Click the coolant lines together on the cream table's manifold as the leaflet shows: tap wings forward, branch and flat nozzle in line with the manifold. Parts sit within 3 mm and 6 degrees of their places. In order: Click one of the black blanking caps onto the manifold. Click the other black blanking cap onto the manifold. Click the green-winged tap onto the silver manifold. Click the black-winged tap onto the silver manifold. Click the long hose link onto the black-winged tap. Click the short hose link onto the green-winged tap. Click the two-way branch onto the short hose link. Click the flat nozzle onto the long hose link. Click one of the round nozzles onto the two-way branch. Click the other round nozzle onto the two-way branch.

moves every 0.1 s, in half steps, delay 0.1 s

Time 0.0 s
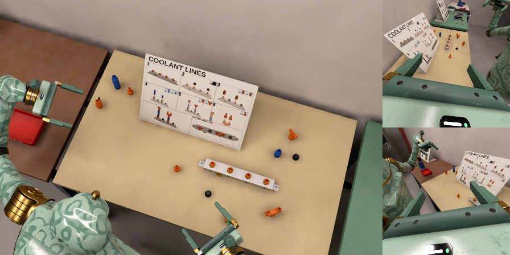C568 R501827308443528577578488561110e537882247 L402840399592535482476513404110e321876375

hold
R498496498e499494492 L498496498
R498486498e498482478 L498486498e487478494
R498476496e498466466 L498474498e479458490
R498464496e494454463 L498464496502500500500e477446487
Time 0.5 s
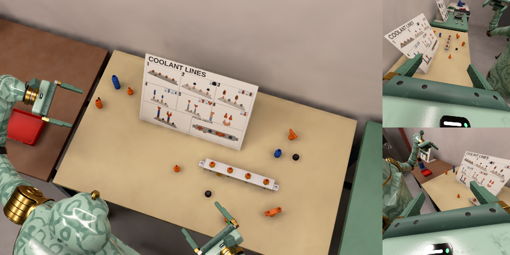C568 R501825308443529577578488562110e537878243 L402837399592535481476513404110e319871374

R498456498502500498500e494444463 L498454496e479438488
R498446498e498436466 L498446498e481432490
R498444498e499436472 L498444500e483432492
R500450498e497442475 L500450500e487438492
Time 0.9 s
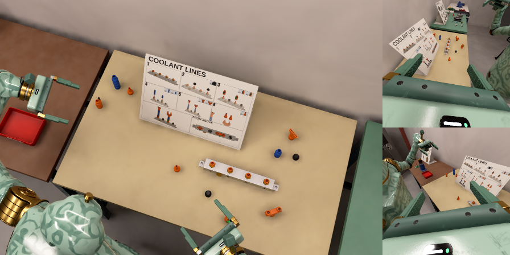C568 R501815308443528577578487562110e536868237 L402828399592535481475513404110e316861372

R500460500e492452479 L500460500e489448491
R500462500e492454481 L500460500e491450491
R500458500e494450481 L498458500e491448491
R500456498e496446481 L498456500e491446493
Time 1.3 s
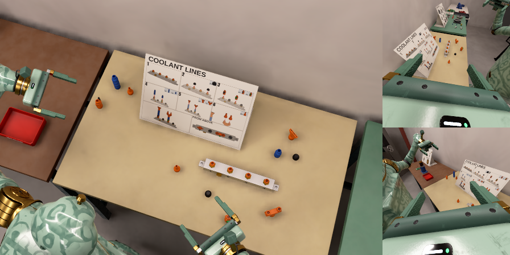C568 R501805308443528577578487562110e535854232 L402817399592535481475513404110e313845370

R500458498e496450483 L500458500e493448493
R500460500e494454485 L500460500e493452493
R500460500e494450485 L500458500e493450493
R500458500e496448483 L500458500e493448493
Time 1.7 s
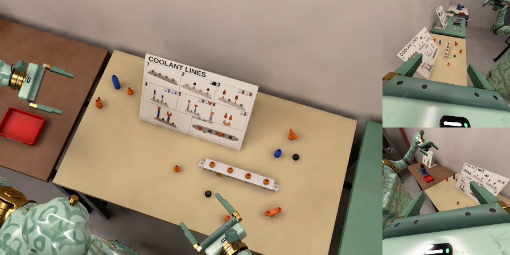C568 R501797308443528577578487562110e534844228 L402809399592535481475513404110e312834369

R500460500e496452485 L500460500e493452493
R500462500e496452485 L500462502e495454493
R500458500e496450485 L500460502e495452493
R500458500e496448485 L500458500e495450493
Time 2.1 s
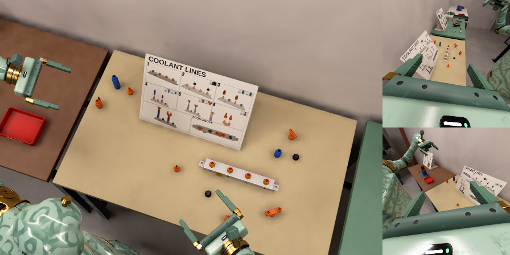C568 R501788308443528577578487562110e533833225 L402800399592535481475513404110e311824368

R500458500e496448485 L500458500e495448493
R502458500e496446483 L500458500e495448493
R502462500498500500500e494448481 L500460500e493448493
R500470500e492456481 L500470500e493454491
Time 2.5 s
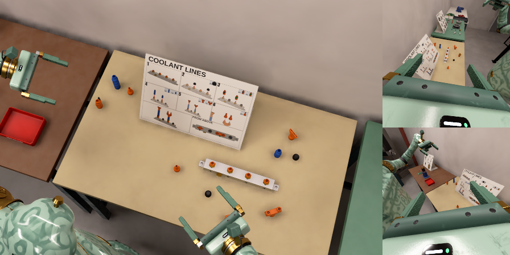C568 R501780308443529577578488562110e532822222 L402792399592535481475513404110e310813367

R500482500e496470483 L500482502e493468493
Re499484488 Le494484497
hold
hold
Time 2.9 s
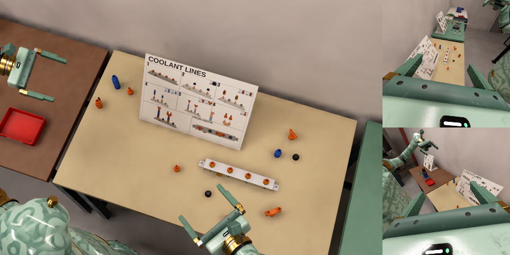C568 R501778308443529577578488562110e531818220 L402790399592535481475513404110e308808366

hold
hold
B501498501
B505494504
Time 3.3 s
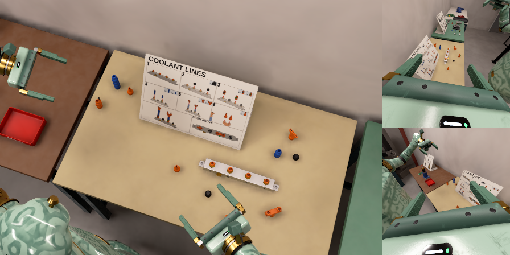C568 R501777308443529577578488562110e532817220 L402790399592535481475513404110e309808366

R502500500500500502500 B509489508
B514483512
B518478516
B522473519
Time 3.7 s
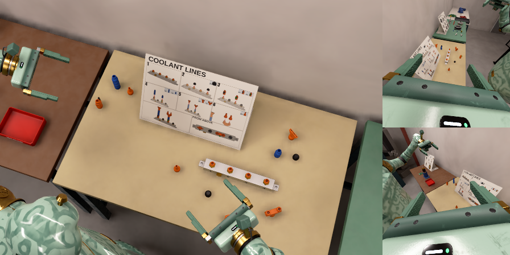C568 R507777312441529576576489564110e538818223 L405790400592535484478513403110e312808364

B526469522
B529466524
B531464526
L502500500 B533462527
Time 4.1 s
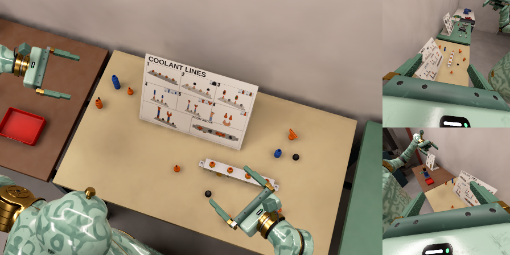C568 R523778322436528571571489569110e562818237 L415790402593535491485513402110e326808359

B533461528
B533461528
B532462527
B530464525
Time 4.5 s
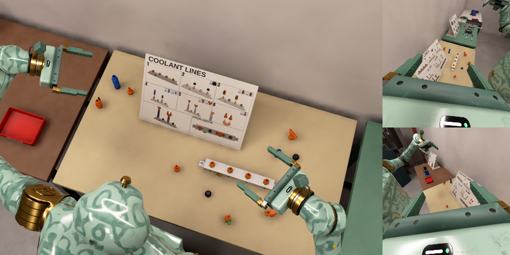C568 R538778333431528566566489574110e580818248 L425790405594535498492513401110e336808356

B527467523
B524471521
B521475518
B517480514
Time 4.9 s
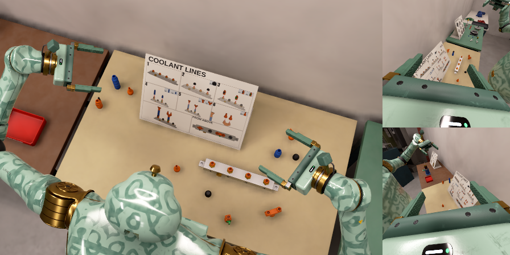C568 R552778344426528561561489579110e602818265 L434790408593535504499513401110e350808353

B512485510
B507491506
hold
hold
